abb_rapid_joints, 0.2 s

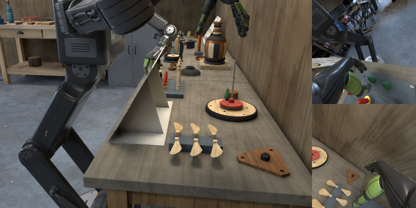R joints 98 54 -66 120 -104 98 -119, 448 -203 375, 0 0 -100, 100 0 0, 96, tips 15 -12 123, 21 106 124, 4 106 125, -13 107 122, -28 104 102. L joints 49 98 -78 118 115 -80 -124, 183 390 95, 0 0 -100, 71 71 0, 43, tips 15 -18 124, 24 -76 126, 7 -76 126, -10 -40 66, -21 -39 59. Torso joints 453. Base. Camera 362 -1007 464, -11 93 -36, 99 12 1
T_ROB_R: MoveAbsJ [98.3,53.8,-66.2,119.6,-104.4,98.1,-118.6], vmax, fine, tool0;
T_ROB_R: g_MoveTo 96.0;
T_ROB_R: Set_thumb [14.9,-12.0,123.1];
T_ROB_R: Set_index [21.1,105.7,124.2];
T_ROB_R: Set_middle [3.9,106.3,125.3];
T_ROB_R: Set_ring [-12.5,106.7,121.6];
T_ROB_R: Set_little [-28.1,104.4,102.2];
T_ROB_L: MoveAbsJ [49.1,98.3,-78.4,118.4,115.2,-79.9,-123.6], vmax, fine, tool0;
T_ROB_L: g_MoveTo 43.3;
T_ROB_L: Set_thumb [15.1,-17.9,124.2];
T_ROB_L: Set_index [23.5,-76.1,125.6];
T_ROB_L: Set_middle [6.7,-76.2,125.6];
T_ROB_L: Set_ring [-10.0,-39.9,66.2];
T_ROB_L: Set_little [-21.2,-39.2,59.4];
Set_torso [452.8];
Set_base [0.0,0.0,0.0];

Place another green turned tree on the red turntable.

T_ROB_L: MoveAbsJ [49.0,98.5,-78.5,118.6,115.2,-79.7,-123.6], vmax, fine, tool0;
T_ROB_L: g_MoveTo 43.5;
T_ROB_L: Set_thumb [15.2,-17.4,125.0];
T_ROB_L: Set_ring [-10.1,-39.8,66.2];
T_ROB_L: Set_little [-20.9,-39.2,59.3];
Set_base [0.0,0.1,0.0];
